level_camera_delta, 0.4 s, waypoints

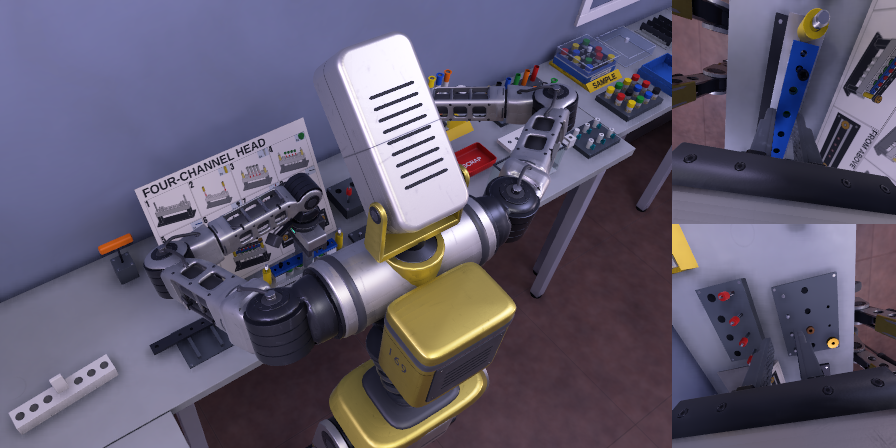R 183 1044 1051, 0 100 0, 56 0 -83, 27. L -37 1100 840, 0 100 0, -56 0 83, 21. Base. Camera 1216, 2 76 65, 100 -3 0

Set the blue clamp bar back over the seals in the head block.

R500500500 L502500501500500500479
